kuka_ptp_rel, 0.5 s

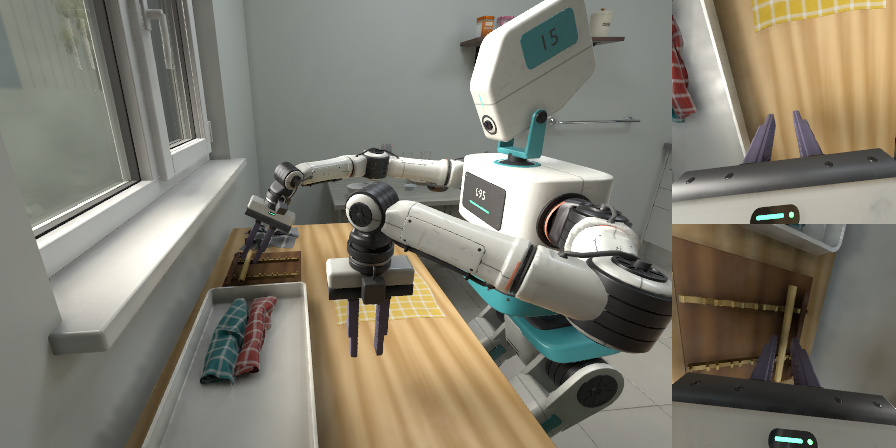R joints 98 14 -98 49 -97 67 -53, 733 -138 52, 47 1 -88, 88 2 47, 24. L joints 99 58 -85 95 -80 99 -50, 474 303 76, 1 -9 -100, -100 -1 -1, 32. Torso joints 212. Base. Camera 561 803 485, -7 -94 -34, -100 8 -1

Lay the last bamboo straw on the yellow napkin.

R: PTP_REL {A1 -1.49, A2 -1.37, A3 -0.08, A4 -3.00, A5 -0.09, A6 -1.33, A7 -1.40}
